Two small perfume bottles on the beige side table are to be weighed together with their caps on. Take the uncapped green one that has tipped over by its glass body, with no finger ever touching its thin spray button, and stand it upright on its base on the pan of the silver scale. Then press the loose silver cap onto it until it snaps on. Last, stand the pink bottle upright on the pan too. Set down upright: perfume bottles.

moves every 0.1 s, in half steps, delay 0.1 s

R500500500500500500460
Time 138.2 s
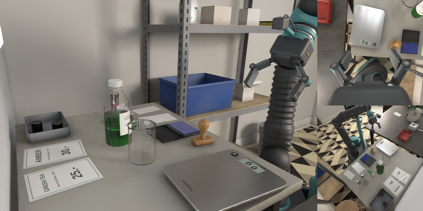C517 R563533381452584474440490579096e625522478

R496500501496506497460
R491502505491514494460
R480506513482532487460
R470510519473552479500
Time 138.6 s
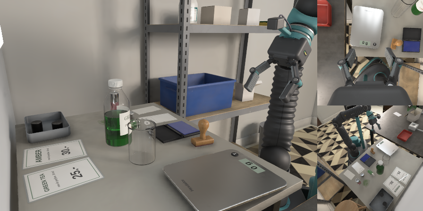C517 R562533382452584473446496584069e626522478

R457512525464570474500
R453512529459580469500
R448512530457586466500
R448514530457588466500
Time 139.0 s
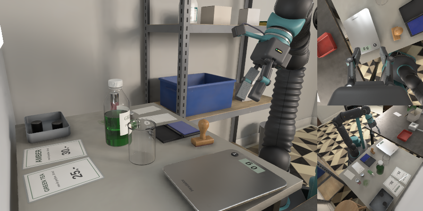C517 R553536387456586474496527596053e627522477

R448514532457590466500
R448514532459590467500
R448514530461592467500
R448514530463592467500
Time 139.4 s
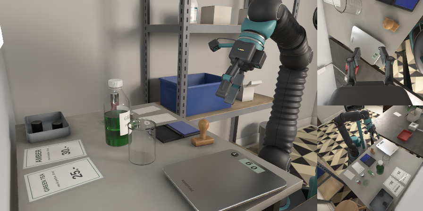C517 R542539394461588474560546566053e628522474

R448514532463592467500
R448514532465592468500
R448514532465594468500
R448514530467594468500
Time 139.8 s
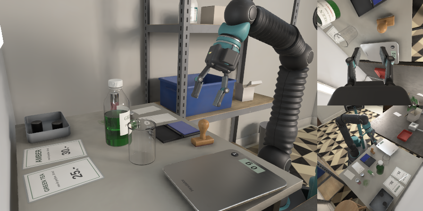C517 R531542400465590475593536500053e625521469

R448514530467594468500
R448514530469594466500
R448514532471594467500
R448514532473596469500
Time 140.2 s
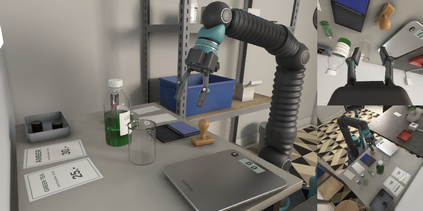C517 R520545407470592475575507434053e619521465

R446514531473596469500
R448514530473596469500
R448514530475596469500
R448514530477598468500
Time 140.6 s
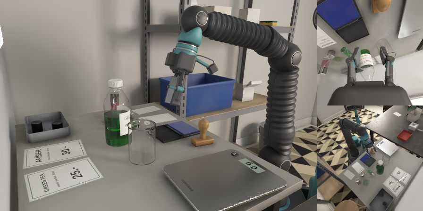C517 R509548413475594476515479403053e611521461

R448514532479598468500
R448516532479598470500
R448514530481598470500
R446514529481598470500
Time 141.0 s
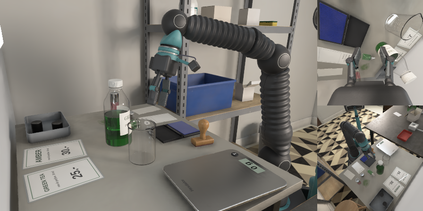C517 R499551420480595477444469423053e600523459

R448514530483600469500
R450514532485600471500
R448516532485600471500
R448514530487600471500
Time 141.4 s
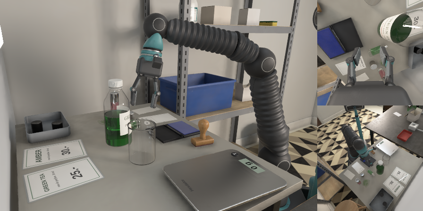C517 R488554426484596478403481484053e588526458

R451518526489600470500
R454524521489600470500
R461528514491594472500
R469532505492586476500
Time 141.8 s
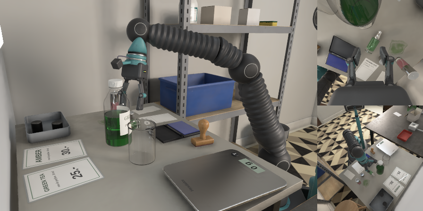C517 R478558432490597479415503553053e575531458

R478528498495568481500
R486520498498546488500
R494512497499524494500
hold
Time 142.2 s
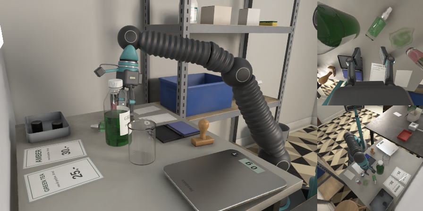C517 R473563431493598479446514583053e569534457

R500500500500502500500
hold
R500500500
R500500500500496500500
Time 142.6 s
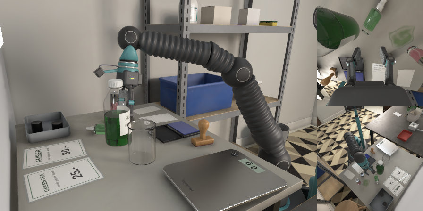C517 R473563431493598479448514584053e569534457

R500496500501486504500
R498494502503472507500
R495492505504446513500
R490494509505422517500
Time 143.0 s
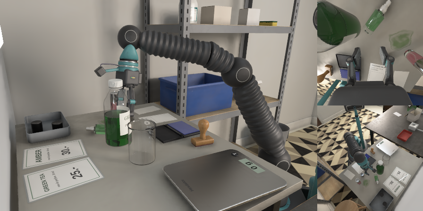C517 R473562431492598480436511576053e569534457

R486496514509406522500
R481498515510398524500
R481498517510394526500
R481498515510392526500
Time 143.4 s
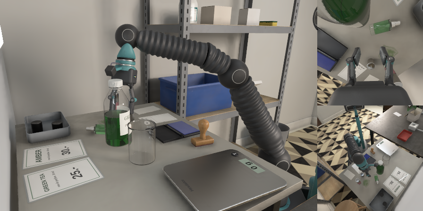C517 R470562434491598480402495518053e566536458

R482500513510392524500
R482500509512392524500
R485498508512392524500
R485496504512392524500
